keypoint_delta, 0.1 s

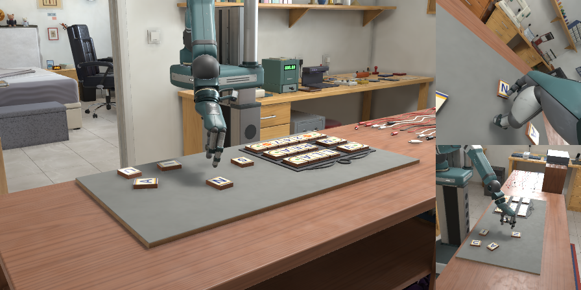R -17 322 1039, -12 99 -3, 23 0 -97, 35, tips 15 13 124, 15 81 125, 6 44 74. Base. Camera 384, 0 27 96, 100 1 0

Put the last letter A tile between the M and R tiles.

R440504471495500505491499495t500500500i500500500m500500500 B500500500
